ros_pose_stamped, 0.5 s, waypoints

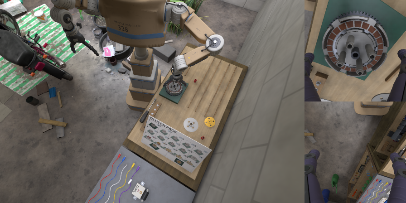R 340 -228 1274, 0 0 -100, 0 100 0, 126, tips 0 -74 146, 0 74 147. L 283 331 932, 0 0 -100, -17 98 0, 126, tips 0 84 140, 0 -83 141. Base. Camera 861 304 1961, -37 -11 -92, -19 98 -4
right_pose: {position: {x: 0.3401, y: -0.2278, z: 1.2738}, orientation: {x: 0.000, y: -1.000, z: 0.000, w: 0.001}}
right_gripper: {position: 0.1261}
right_thumb: {thumb_x: 0.0000, thumb_y: -0.0744, thumb_z: 0.1461}
right_index: {index_x: 0.0000, index_y: 0.0736, index_z: 0.1467}
left_pose: {position: {x: 0.2829, y: 0.3310, z: 0.9317}, orientation: {x: -0.087, y: 0.996, z: 0.000, w: 0.002}}
left_gripper: {position: 0.1261}
left_thumb: {thumb_x: 0.0000, thumb_y: 0.0842, thumb_z: 0.1402}
left_index: {index_x: 0.0000, index_y: -0.0831, index_z: 0.1410}
base: {forward: 0.0000, left: 0.0000, turn_left: 0.000}

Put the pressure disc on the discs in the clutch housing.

right_pose: {position: {x: 0.3395, y: -0.2272, z: 1.2741}, orientation: {x: 0.000, y: -1.000, z: -0.001, w: 0.000}}
left_pose: {position: {x: 0.2824, y: 0.3308, z: 0.9759}, orientation: {x: -0.087, y: 0.996, z: 0.000, w: 0.000}}
left_gripper: {position: 0.1254}
left_thumb: {thumb_x: 0.0000, thumb_y: 0.0841, thumb_z: 0.1402}
left_index: {index_x: 0.0000, index_y: -0.0841, index_z: 0.1408}
base: {forward: -0.0005, left: 0.0004, turn_left: -0.001}
